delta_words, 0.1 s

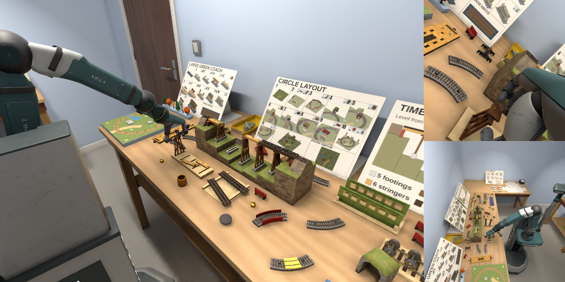R -175 477 834, -1 100 0, 76 0 64, 29, tips 16 16 107, 16 78 108, 6 44 74. Base. Camera 562, -3 51 86, 100 7 0

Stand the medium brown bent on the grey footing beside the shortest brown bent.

R down 2 cw 1 close 6t500504499i500495500m499500499 B500500500
